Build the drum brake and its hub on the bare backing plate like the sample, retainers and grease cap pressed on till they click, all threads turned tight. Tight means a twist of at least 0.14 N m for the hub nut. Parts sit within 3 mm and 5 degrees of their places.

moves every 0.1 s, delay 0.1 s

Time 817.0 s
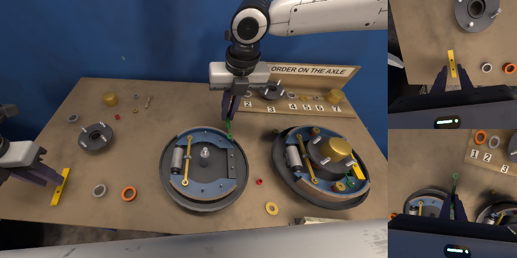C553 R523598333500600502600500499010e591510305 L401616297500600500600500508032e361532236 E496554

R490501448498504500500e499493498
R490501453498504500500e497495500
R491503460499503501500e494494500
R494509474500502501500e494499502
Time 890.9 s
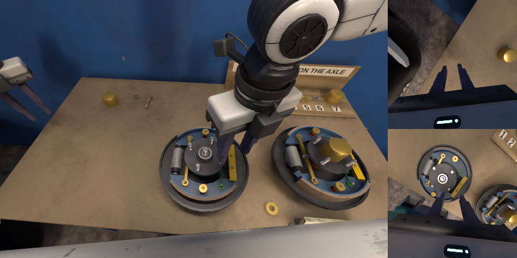C553 R520583300500600500594500535047e594501299 L370606351500600500577500564034e376526277 E496554

L497500502
hold
L500500500
B500500499
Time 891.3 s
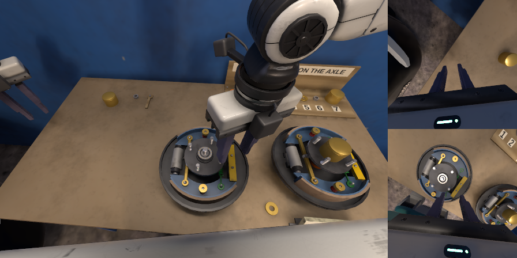C553 R520583300500600500594500535047e594501299 L370606351500600500577500564034e377527278 E496554

B500500492
B499500478
R501500500 L501500501 B498500462
L502500501 B497500449
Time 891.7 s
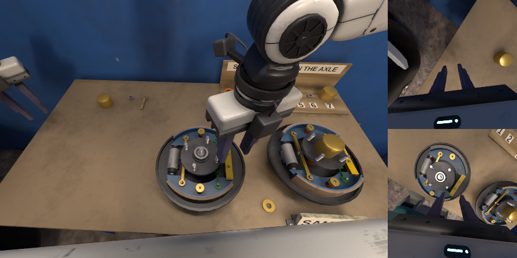C553 R521583300500600500594500535047e594501299 L370607351500600500577500564034e377527277 E496554

L502500501 B496500440
B496500434
B496500431
R501500500 B496500433
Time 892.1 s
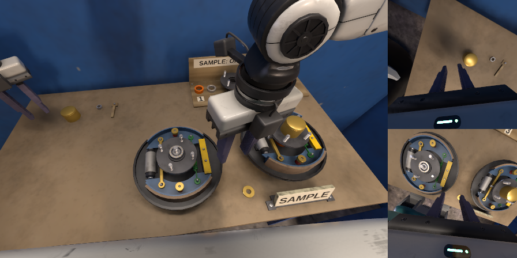C553 R521583300500600500594500535047e592501302 L370607352500600500577500564034e375527275 E496554

L500500500 B496501439
B497501448
R499500500 B498500460
L499500499 B499500475
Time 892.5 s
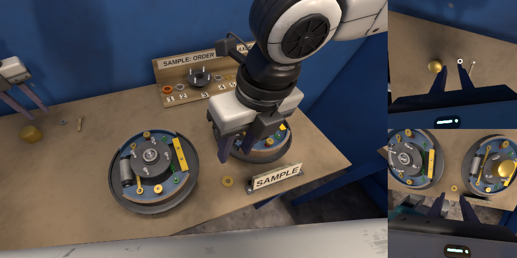C553 R521583300500600500594500535047e595501299 L370607352500600500577500564034e377527278 E496554

R499500500 L499500499 B499500490
L498500499
hold
L500500500
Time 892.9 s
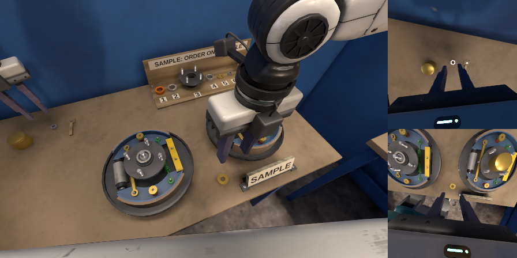C553 R521583300500600500594500535047e594501299 L370606351500600500577500564034e377527278 E496554

hold
hold
hold
R500512500
R500527500
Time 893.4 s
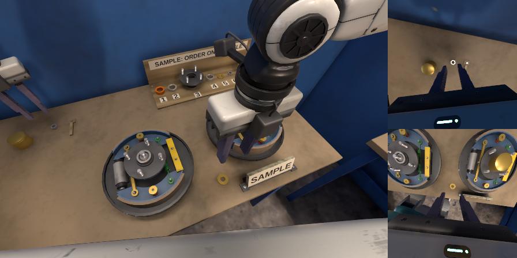C553 R520584300500600500594500535047e594502300 L370606351500600500577500564034e377527277 E496554

R500539500
R501547501
R501549500e491522512
R500546500
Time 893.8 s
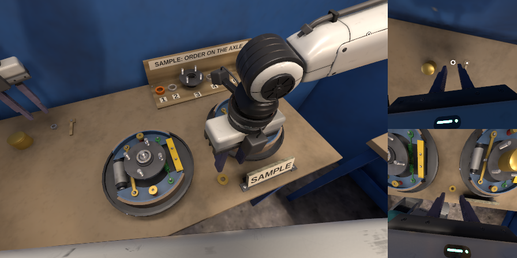C553 R521602300500600499594500535047e591511305 L370606351500600500577500564034e377527277 E496554

R500535500
R500524500
R500512500
R500503500
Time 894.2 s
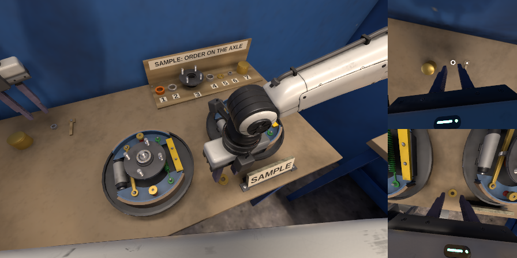C553 R521616300500600500594500535047e589517308 L370606351500600500577500564034e377527277 E496554

R500500500
hold
R500502500
R500509500
R500517500
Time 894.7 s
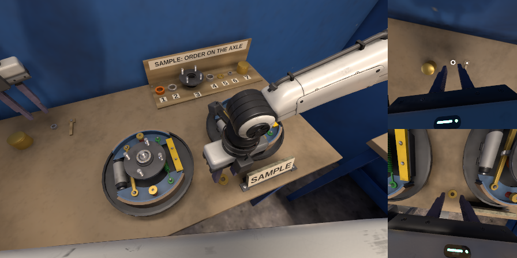C553 R521617300500600500594500535047e589518308 L370606351500600500577500564034e377527277 E496554

R500519500
R500516499
R500509500
R500503500
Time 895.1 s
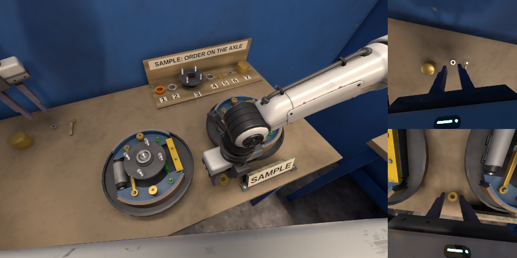C553 R521625300500600500594500535047e587523309 L370606351500600500577500564034e377527277 E496554

hold
R500500500500500500460
R500500500500500500460
R500500500500500500460
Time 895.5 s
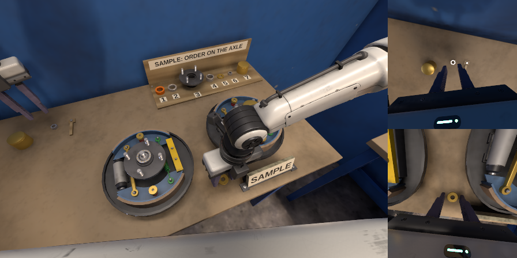C553 R521625300500600500594500535046e587523309 L370606351500600500577500564034e377527277 E496554

R500500500500500500464
hold
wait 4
R499489500e499489499
R496477501
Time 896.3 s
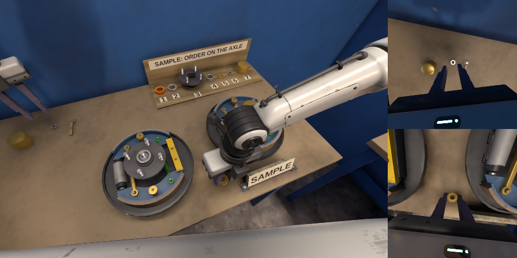C554 R521624300500600500594500535032e587522309 L370607351500600500577500564034e376527277 E496554

R487469501
R478465502
R470463503
R466464503
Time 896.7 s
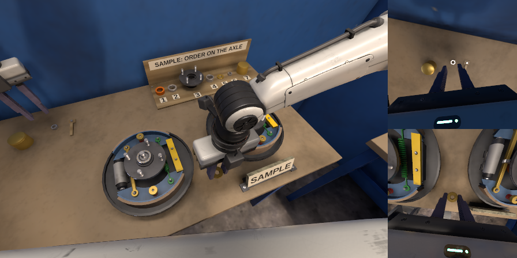C553 R512609301500600500594500535032e581514310 L370607351500600500577500564034e377527277 E496554

R464466503
R463468503e468483500
R461470503
R459472504
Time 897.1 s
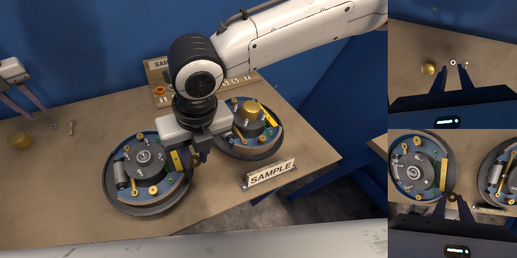C553 R497595303500600500594500535032e571508310 L370606351500600500577500564034e377526277 E496554

R457477504
R455483504
R455491504
R459498504e462502495
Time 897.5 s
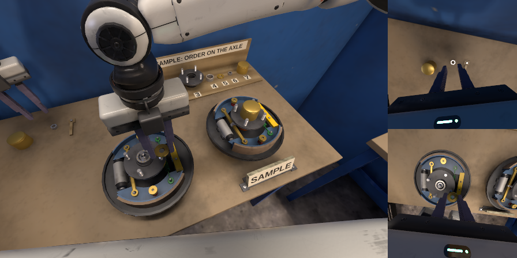C553 R475586305501600499594500535032e549505310 L370606351500600500577500564034e377527277 E496554

R473505504
R486510502
R494508501
hold
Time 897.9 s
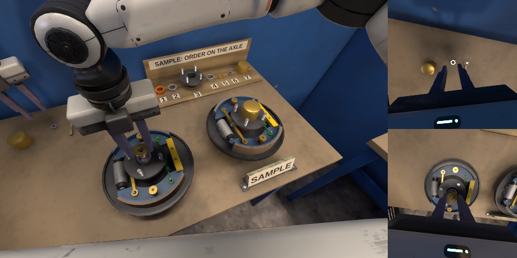C553 R467589306500600500594500535032e541507309 L370606351500600500577500564034e376527277 E496554

hold
hold
R501503500
R501506500
R500508500
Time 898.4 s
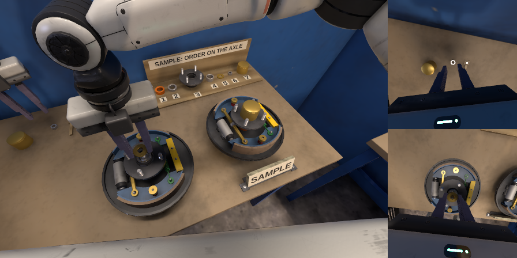C553 R467589306500600500594500535032e541507309 L370606351500600500577500564034e377527277 E496554

R500510500
R500512500
R500511500
R500507500
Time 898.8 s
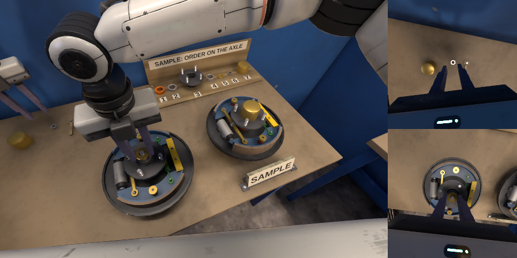C553 R467594306500600500594500535032e540510310 L370606351500600500577500564034e377527277 E496554

hold
hold
R500501500500499500510
R500501500500499500509
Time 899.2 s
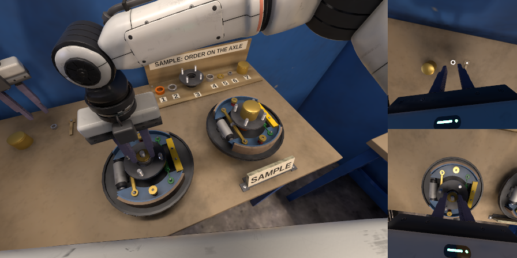C553 R467595306500600500594500535032e540511310 L370606351500600500577500564034e377527277 E496554

R500501500500500500500
hold
hold
hold
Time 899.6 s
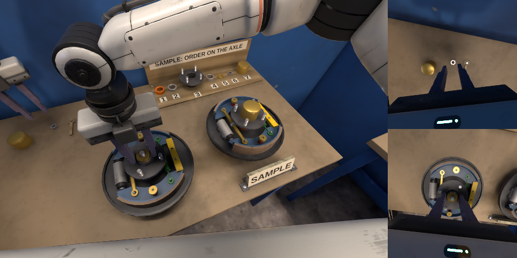C553 R467595306500600500594500535041e540511310 L370606351500600500577500564034e377527277 E496554

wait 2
R500487500 L501510501
R500476500 L502520501
R500474500 L502522501
R500478500e502487496 L501518501
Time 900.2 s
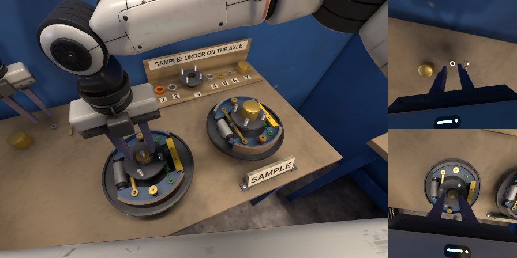C553 R467589306500600500594500535041e541508309 L370612352500600500577500564034e377529278 E496554

R500488500 L500510501
R500497500 L500503500
hold
hold
